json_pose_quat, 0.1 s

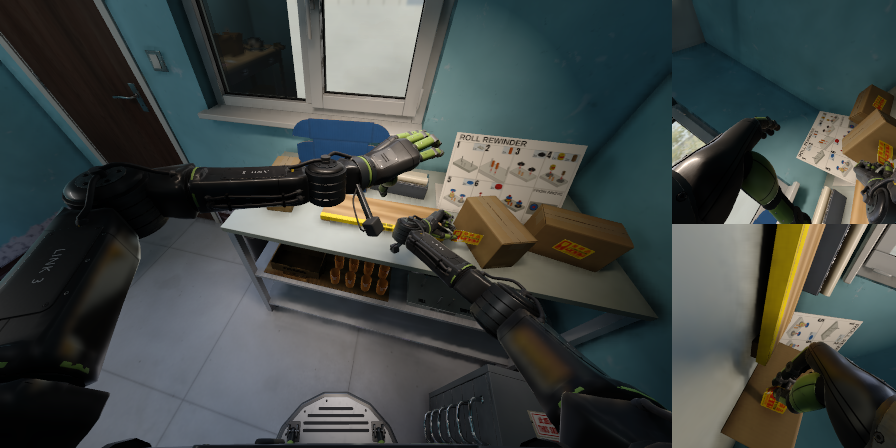R 604 -393 67, -19 -91 -37, 98 -19 -3, 0, tips 15 38 125, 24 49 125, 6 50 126, -10 41 61, -21 40 55. L 528 -164 354, 59 -50 -64, -13 72 -68, 96, tips 15 23 117, 21 -117 118, 4 -117 119, -13 -118 115, -28 -115 95. Base. Head 0 46. Camera 106 -1 632, 69 0 -72, 0 -100 0
{"right": {"position": [0.604, -0.393, 0.067], "rotation": [0.348, 0.632, 0.533, -0.443], "gripper": 0.000, "thumb": [0.015, 0.038, 0.125], "index": [0.024, 0.049, 0.125], "middle": [0.006, 0.050, 0.126], "ring": [-0.010, 0.041, 0.061], "little": [-0.021, 0.040, 0.055]}, "left": {"position": [0.528, -0.164, 0.354], "rotation": [0.266, -0.174, 0.888, -0.331], "gripper": 0.096, "thumb": [0.015, 0.023, 0.117], "index": [0.021, -0.117, 0.118], "middle": [0.004, -0.117, 0.119], "ring": [-0.013, -0.118, 0.115], "little": [-0.028, -0.115, 0.095]}, "base": [0.000, 0.000, 0.000], "head": [-0.001, 0.799]}

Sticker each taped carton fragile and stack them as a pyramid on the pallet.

{"right": {"position": [0.615, -0.407, 0.066], "rotation": [0.373, 0.597, 0.575, -0.417], "thumb": [0.016, 0.042, 0.123], "index": [0.023, 0.047, 0.125], "middle": [0.006, 0.048, 0.125]}, "left": {"position": [0.528, -0.164, 0.355]}}
